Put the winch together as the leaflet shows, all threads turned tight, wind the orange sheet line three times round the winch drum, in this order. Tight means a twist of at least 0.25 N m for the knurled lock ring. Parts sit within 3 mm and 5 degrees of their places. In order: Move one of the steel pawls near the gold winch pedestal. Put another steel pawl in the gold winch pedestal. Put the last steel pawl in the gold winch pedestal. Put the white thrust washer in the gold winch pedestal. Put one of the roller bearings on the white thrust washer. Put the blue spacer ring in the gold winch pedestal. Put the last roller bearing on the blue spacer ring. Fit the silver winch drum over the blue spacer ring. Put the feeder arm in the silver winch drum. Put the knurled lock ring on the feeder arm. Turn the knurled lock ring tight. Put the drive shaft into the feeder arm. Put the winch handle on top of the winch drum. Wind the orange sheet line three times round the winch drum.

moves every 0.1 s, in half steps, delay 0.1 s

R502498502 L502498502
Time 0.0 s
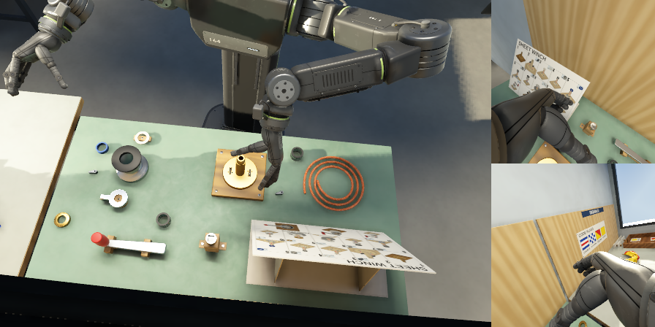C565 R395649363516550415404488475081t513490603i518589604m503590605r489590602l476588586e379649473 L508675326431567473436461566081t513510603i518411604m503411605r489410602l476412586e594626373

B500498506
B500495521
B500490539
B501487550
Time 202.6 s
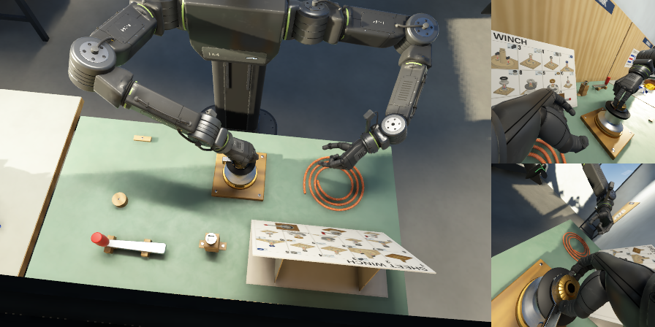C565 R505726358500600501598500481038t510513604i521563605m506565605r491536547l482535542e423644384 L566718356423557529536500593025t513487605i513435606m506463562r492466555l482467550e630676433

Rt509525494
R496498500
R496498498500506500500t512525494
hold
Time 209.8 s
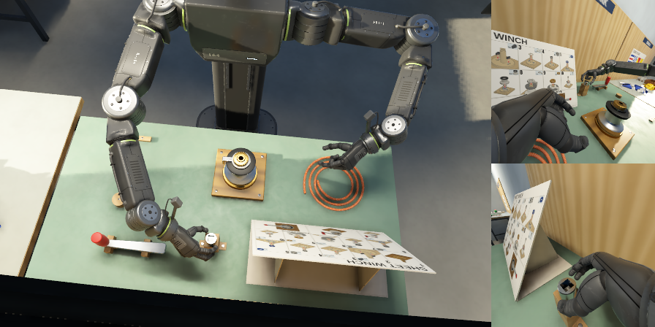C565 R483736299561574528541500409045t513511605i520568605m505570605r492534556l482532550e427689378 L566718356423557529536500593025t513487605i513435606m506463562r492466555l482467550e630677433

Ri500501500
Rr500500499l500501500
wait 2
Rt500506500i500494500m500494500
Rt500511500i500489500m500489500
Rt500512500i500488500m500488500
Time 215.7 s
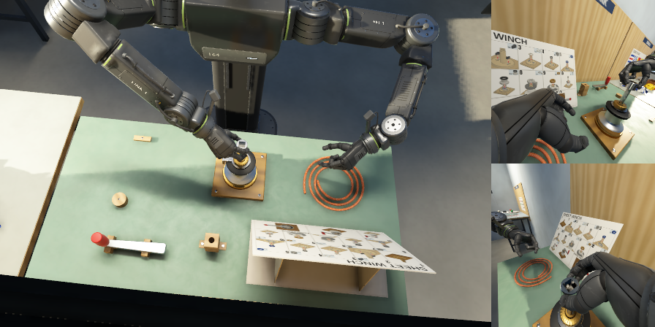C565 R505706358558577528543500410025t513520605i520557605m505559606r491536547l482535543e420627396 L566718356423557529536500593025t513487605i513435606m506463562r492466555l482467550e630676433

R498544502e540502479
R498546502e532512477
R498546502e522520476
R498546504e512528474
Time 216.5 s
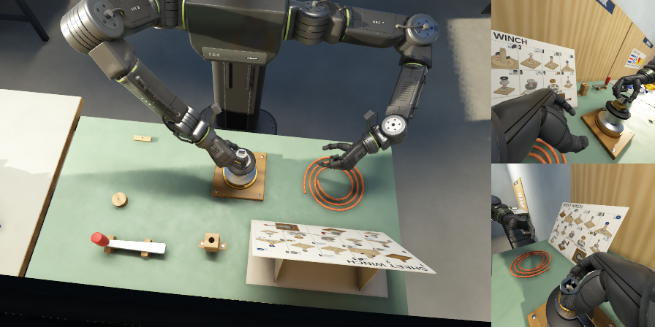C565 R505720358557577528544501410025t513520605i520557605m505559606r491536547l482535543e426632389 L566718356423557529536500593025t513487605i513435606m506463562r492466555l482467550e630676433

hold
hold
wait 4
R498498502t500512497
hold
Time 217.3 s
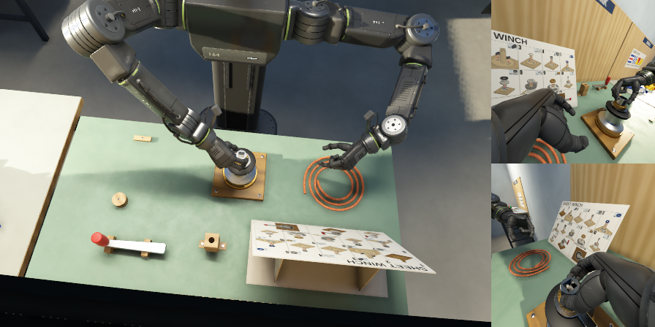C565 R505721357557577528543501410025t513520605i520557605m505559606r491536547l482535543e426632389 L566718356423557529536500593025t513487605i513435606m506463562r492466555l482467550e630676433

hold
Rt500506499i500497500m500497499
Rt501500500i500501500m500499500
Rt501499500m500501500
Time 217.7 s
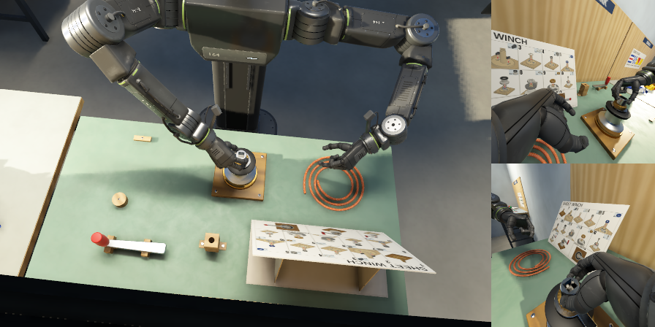C565 R505721357557577528543501410027t512519605i520558606m505559606r491536547l482535543e426632389 L566718356423557529536500593025t513487605i513435606m506463562r492466555l482467550e630676433

Rt501499500i500502500m500502500
Rt500498500i500502500m500502500
Rt500498500i500503500m500503500
Rt500492500i500508500m500508500r500500501l500499502
R498500502i500509500m500508500r500498505
Rr500499504l501498505
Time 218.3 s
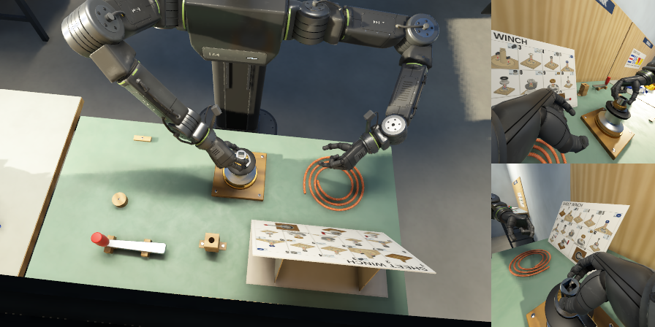C565 R505721357557577528543501410039t513513605i520564605m505565606r491536548l482535544e426632389 L566718356423557529536500593025t513487605i513435606m506463562r492466555l482467550e630676433

Rl500500503
Rr500500502l500500503
Rm500500499
Rr500500502
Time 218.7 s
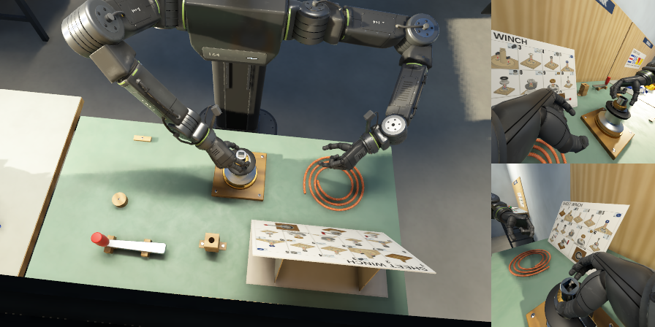C565 R505721357557577528543501410047t513509605i520569605m505569605r491534553l481534548e426633389 L566718356423557529536500593025t513487605i513435606m506463562r492466555l482467550e630676433

Rr500500502
R494494500l501500501
R486486496r500500502
R474472490
R460460483l500499501
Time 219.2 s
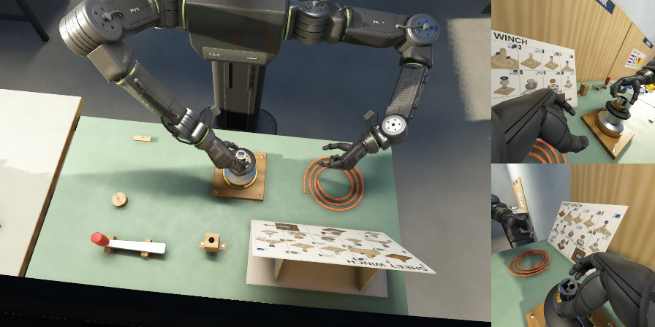C565 R503719357557577528543501410047t513509605i520569605m505569605r491534555l482534549e422633390 L566718356423557529536500593025t513487605i513435606m506463562r492466555l482467550e630676433

R439460471498502502500
R417472456496508510500
R401490442496512516500
R395506434494516522500e429554529
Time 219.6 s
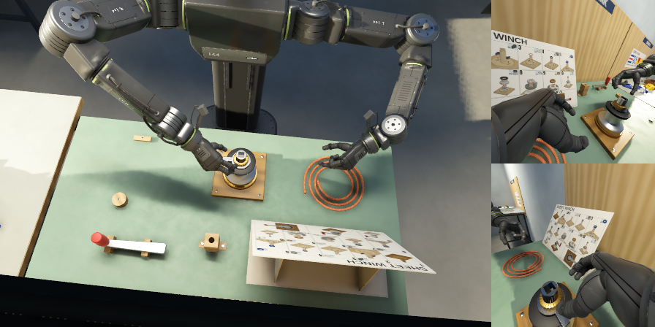C565 R492715350554580525541501409047t513509605i520569605m505569605r491534555l482533550e405641396 L565718356423557529536500593025t513487605i513435606m506463562r492466555l482467550e630676433

R391518430494518526500e440560523
R389524428495518528500e450560519
R387524426495520528500e456562517
R387526426493520528500e470552511
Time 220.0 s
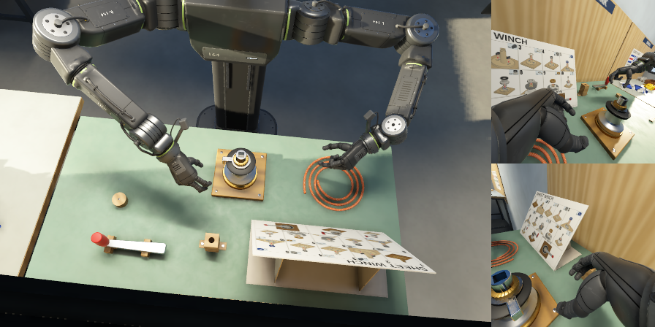C565 R474718338544588518531504405047t513509605i520569605m505569605r491534555l482533550e396651399 L566718356423557529536500593025t513487605i513435606m506463562r492466555l482467550e630676433

R387526426493520528500
R389526426493520528500
R391524426493518528500e498524494
R391526426493518528500
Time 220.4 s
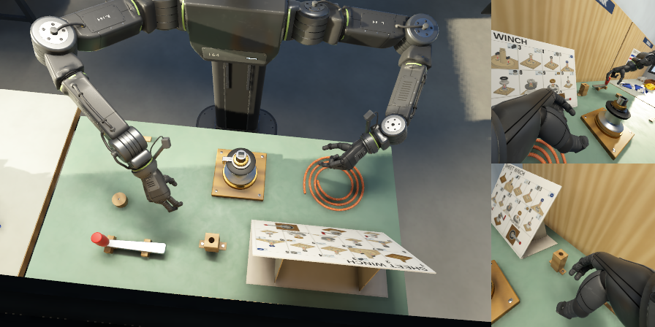C565 R455723325532594511520505402047t513509605i520569605m505569605r491534555l482533550e393656400 L566718356423557529536500593025t513487605i513435606m506463562r492466555l482467550e630677433

R389526424493520530500
R389526424493520530500
R391526424493520530500
R393524424493518528500
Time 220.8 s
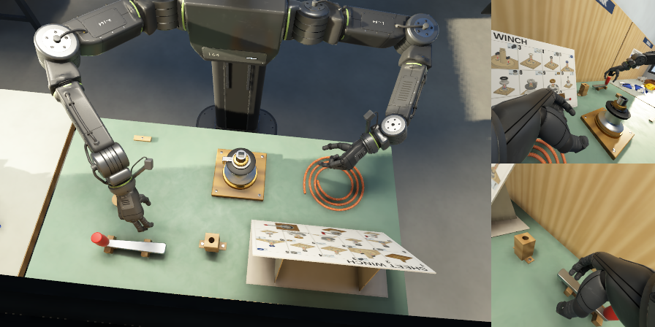C565 R436728312517598505508504400047t513509605i520569605m505569605r491534555l482533550e395660397 L566718356423557529536500593025t513487605i513435606m506463562r492466555l482467550e630676433

R399530428493518528500e527534467
R411542432492516526500
R435548447492514522500
R465548467
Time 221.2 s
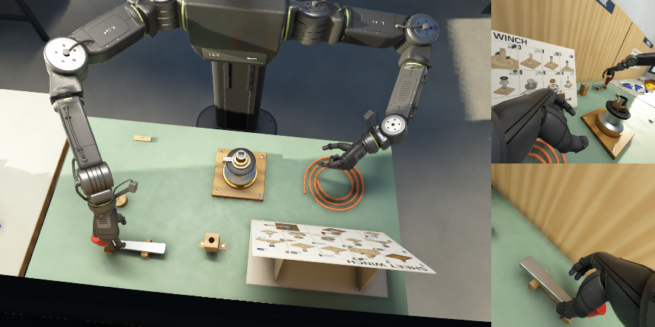C565 R420734301503600502498502400047t513509605i520569605m505569605r491534555l482533550e399666392 L566718356423557529536500593025t513487605i513435606m506463562r492466555l482467550e630677433

R492538484
R504526496
R506514498
hold
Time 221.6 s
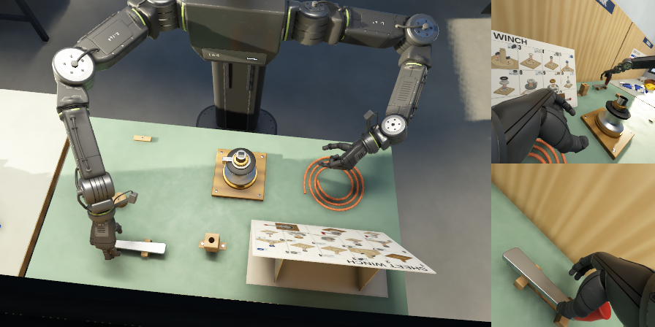C565 R418739299500600500496500400047t513509605i520569605m505569605r491534555l482533550e401669390 L566718356423557529536500593025t513487605i513435606m506463562r492466555l482467550e630677433

hold
R500500502
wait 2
Ri500501500
Rt500495501i500506501m500503501r500500503l501500501
Rt500488500i499510501m500510501r500499520l501498511
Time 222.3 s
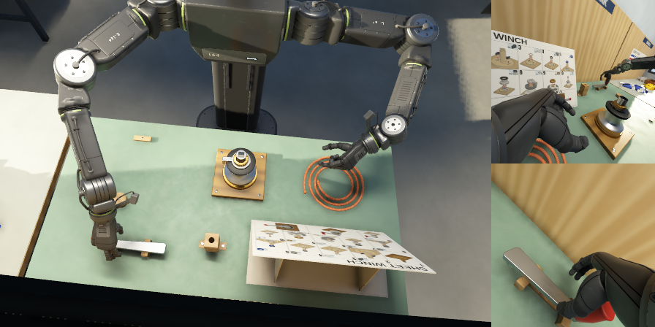C565 R419740298500600500496500400047t513509605i520570605m505569605r491534556l482533550e402669390 L566718356423557529536500593025t513487605i513435606m506463562r492466555l482467550e630677433

Rt500483499i498516499m499516501r498519542l499508531
Rt500485498i498514498m499517500r498546543l494534539
Rm499511499r498555525l493552525
Rl495544507
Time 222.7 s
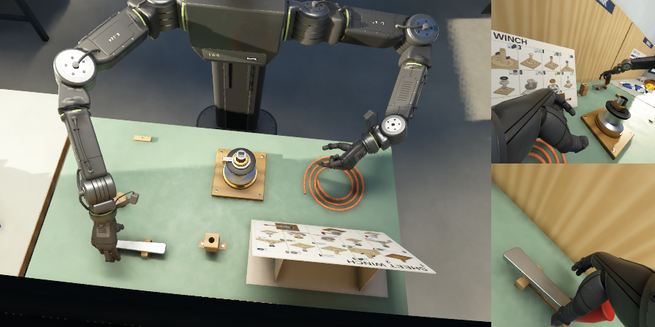C565 R419740298500600500496500400081t513492604i518587605m504587606r489562602l479550589e402669390 L566718356423557529536500593025t513487605i513435606m506463562r492466555l482467550e630677433

Rl499524496
Rr500506499l500510495
R502506504t500505501i500495501m500495500r500494500l501492503
R508520504t500510501i500489501m500489500r500488500l501489504
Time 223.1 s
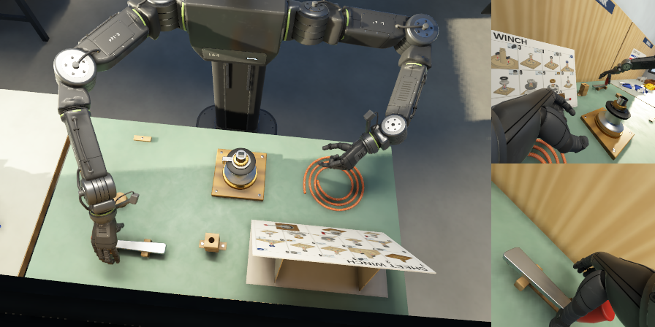C565 R419740298500600500496500400081t513490603i518589604m504589605r489589602l476584588e402669390 L566718356423557529536500593025t513487605i513435606m506463562r492466555l482467550e630677433

R516538504502500500500t500514501i500488501m500488500l500488503
R520550504t500512500i500489500m500488500r500489500l500496500
R522552504t500511500i500490500m500489500r500495500l499500499
R518542504t500504500i500497500m500498500r500494500l499503498e520516486
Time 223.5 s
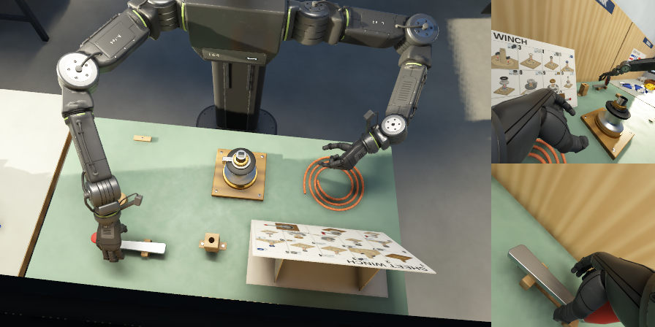C565 R421746299500600500496500400057t513505605i518574606m504575605r489574602l478569593e404673388 L566718356423557529536500593025t513487605i513435606m506463562r492466555l482467550e630677433

R512530504t500502500m500499500r500498500l499505498e516512490
Ri500500499m499500500r500497500l499502498
Rt500505500i500496500m500497500r500498500
Rt500502500i500499500m500498500l500503499
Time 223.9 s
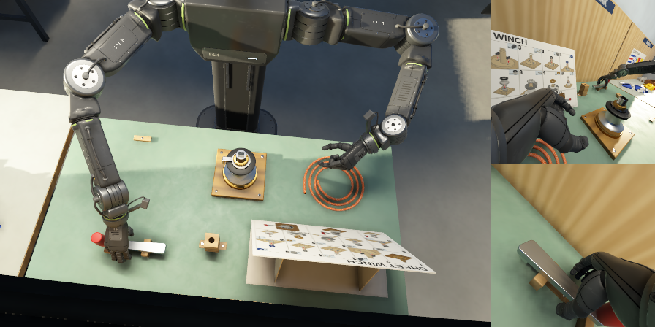C565 R423751299500600501496501400051t513508605i518571605m503572605r489571602l477570593e405674387 L566718356423557529536500593025t513487605i513435606m506463562r492466555l482467550e630676433

Rt500502500i500498500l500501499
Rm500498500
Rt500502500i500497500m500497500r500497500l500498500
Rt500508500i500493500m500492500r500492500l500494500
Rt500511500i500488500m500488500r500488500l500489500
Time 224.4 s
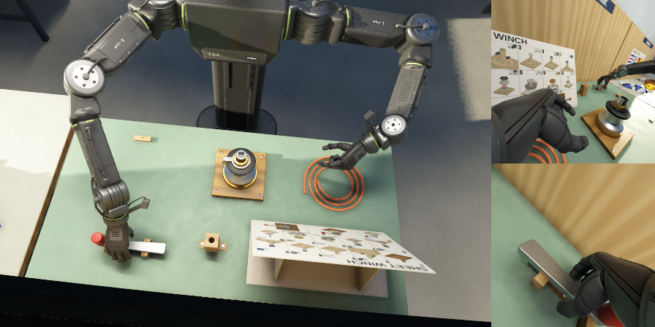C565 R423751299500600500496500400044t513511605i518568605m504568605r489568602l477570592e405674387 L566718356423557529536500593025t513487605i513435606m506463562r492466555l482467550e630676433

Rt500511500i500488500m500488500r500488500l500488500
Rt500511500i500488500m500488500r500487500l500488500
Rt500510500i500493500m500492500r500494500l500490500
Rt500504499i500497499m500499499r500496500l500495500
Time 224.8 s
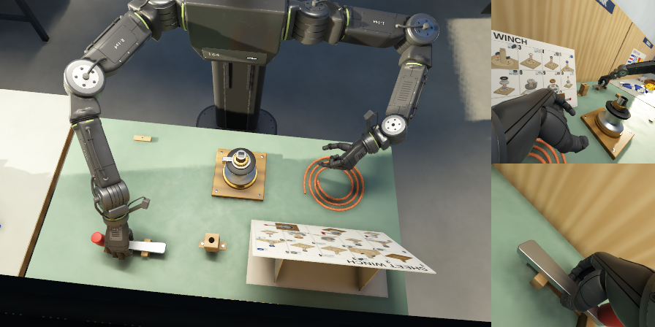C565 R423751299500600500496500400022t513521605i518556606m504555606r489554603l477556592e405674387 L566718356423557529536500593025t513487605i513435606m506463562r492466555l482467550e630676433

Rt501517494i500493497m500498498r500497499
Rt503527489i499487495m500494497r501495498
Rt503530487i499485495m500492497
Ri499482494m500491496l500499500
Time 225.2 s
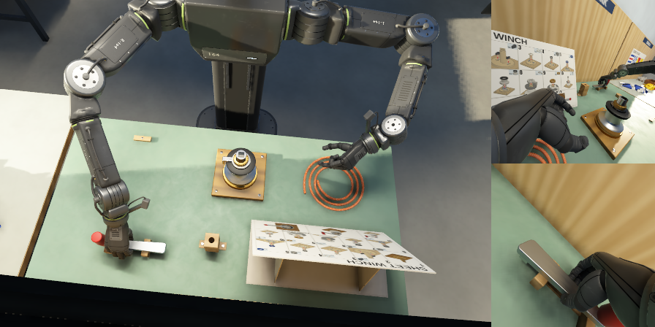C565 R423751299500600501497501400020t513523604i517556605m503555605r489553603l477552592e405674387 L566718356423557529536500593025t513487605i513435606m506463562r492466555l482467550e630676433

Rl500498500
hold
Rm501491497
hold
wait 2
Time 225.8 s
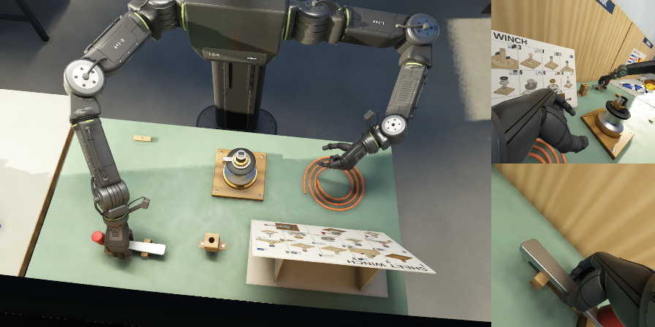C565 R423751299500600500497500400019t514524604i517556605m504555605r490553602l477550592e405674387 L566718356423557529536500593025t513487605i513435606m506463562r492466555l482467550e630676433

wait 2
R500488502
R500478502
R500458502t500528488
R502444506
R514432518e480468514
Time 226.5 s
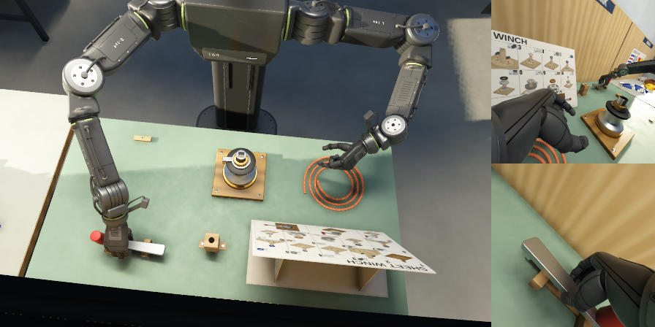C565 R423748299500600500496500400019t514524604i517556605m504555605r490553602l477550592e404671388 L566718356423557529536500593025t513487605i513435606m506463562r492466555l482467550e630676433

R531432533e474466520
R549436553500500502500
R563442569
R571448579500500502500
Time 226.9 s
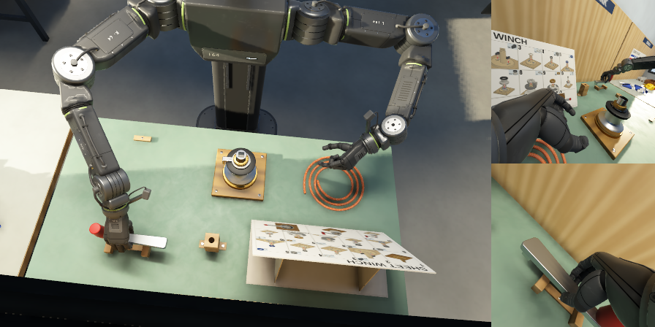C565 R429737304499600500496500400019t514524604i517556605m504555605r490553602l477550592e399665392 L566718356423557529536500593025t513487605i513435606m506463562r492466555l482467550e630676433

R576452581
R578454583
R578454583502500502500e496464512
R578452583e502462508
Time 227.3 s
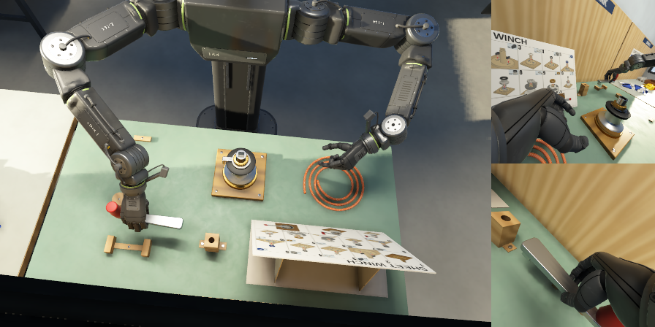C565 R441729317499600500496500400019t514524604i517556605m504555605r490553602l477550592e396659396 L566718356423557529536500593025t513487605i513435606m506463562r492466555l482467550e630676433

R578452583502500502500e508462504
R578454583502500502500e512464500
R578454583e514466498
R578454583502500502500e524464492
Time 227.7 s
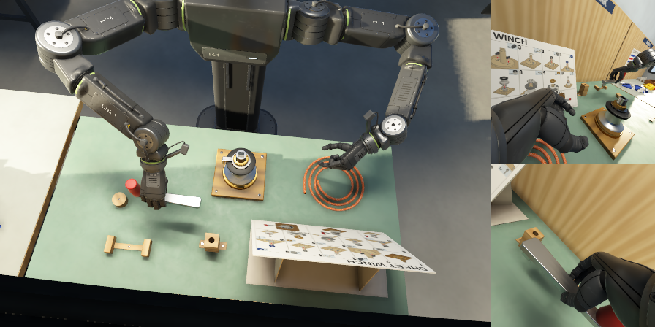C565 R454722330497600500496500400019t514524604i517556605m504555605r490553602l477550592e398653396 L566718356423557529536500593025t513487605i513435606m506463562r492466555l482467550e630676433

R576454583e534454489
R576454583502500502500e536450489
R578454583t499528488e546444487
R578454583502500502500e556436489
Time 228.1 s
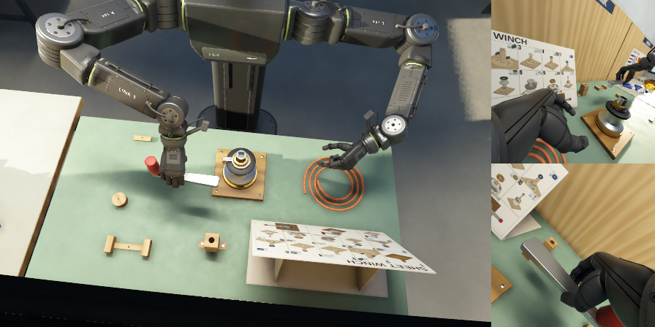C565 R466715343496600500496500400019t514524604i517556605m504555605r490553602l477550592e403646395 L566718356423557529536500593025t513487605i513435606m506463562r492466555l482467550e630676433

R576454583e570418495
R569464577e574420497
R561476569502500502500e576424501
R541496547e560452497
